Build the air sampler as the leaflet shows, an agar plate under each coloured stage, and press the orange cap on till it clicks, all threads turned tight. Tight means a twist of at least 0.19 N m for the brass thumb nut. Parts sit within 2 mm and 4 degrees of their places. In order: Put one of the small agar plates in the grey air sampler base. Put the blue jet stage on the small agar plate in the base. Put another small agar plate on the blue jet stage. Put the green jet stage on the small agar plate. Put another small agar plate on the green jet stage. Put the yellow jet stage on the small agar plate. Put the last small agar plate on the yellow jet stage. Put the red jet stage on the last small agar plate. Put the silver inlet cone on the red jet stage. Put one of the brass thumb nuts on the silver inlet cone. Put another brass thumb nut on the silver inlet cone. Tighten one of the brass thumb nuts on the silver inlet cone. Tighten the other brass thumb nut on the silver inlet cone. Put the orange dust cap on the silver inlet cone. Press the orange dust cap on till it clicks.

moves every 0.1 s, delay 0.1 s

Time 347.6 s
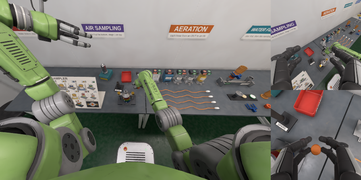C555 R505663379480590539589500546017t518482645i518516645m482521647r482478647e538602279 L440543352556557560573500432085t518550647i518450647m482450647r482550647e425575282

R492462492499470500500
R490464489499470500500
R487465487500471501500
R483470483500471501500
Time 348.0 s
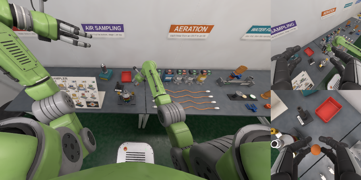C555 R500647375466590527561500579017t518482645i518516645m482521647r482478647e539595283 L440543352556557560573500432085t518550647i518450647m482450647r482550647e425575282

R479475480499471500500
R475484475499472500500
R471493472499472500500
R469500470499474500500
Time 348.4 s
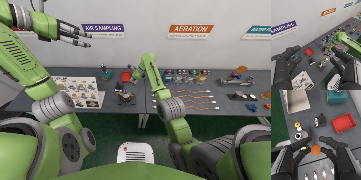C555 R491636367458590510523500597017t518482645i518516645m482521647r482478647e537589285 L440543351556557560573500432085t518550647i518450647m482450647r482550647e425575282

R470504471499477500500
R475510475500482501500
R482514482500487501500
R491515489499492500500
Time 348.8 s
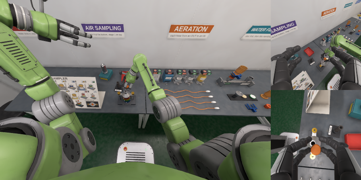C555 R478638355457590496490500599017t518482645i518516645m482521647r482478647e532589285 L440543351556557560573500432085t518550647i518450647m482450647r482550647e425575282

R498512496500496500500
R501508498
hold
hold
